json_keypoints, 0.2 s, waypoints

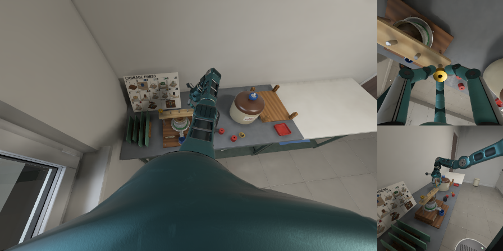R 607 -120 252, -1 0 -100, 3 -100 0, 24, tips 0 -19 152, 17 10 151, -20 11 152. Base. Camera 96 -8 913, 49 -6 -87, -11 -99 0
{"arm": {"points": [607.9, -120.0, 372.4, 606.6, -98.1, 252.4, 607.9, -142.3, 252.5], "thumb": [0.0, -18.9, 151.7], "index": [17.0, 9.8, 151.2], "middle": [-19.7, 11.4, 152.1]}, "base": [0.0, 0.0, 0.000]}

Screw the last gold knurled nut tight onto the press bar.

{"arm": {"points": [606.9, -120.2, 372.5, 612.6, -107.1, 252.5, 601.9, -133.8, 252.5], "thumb": [0.0, -8.2, 147.0], "index": [4.3, 2.0, 144.3], "middle": [-3.7, 2.4, 144.1]}, "base": [0.0, 0.0, 0.001]}
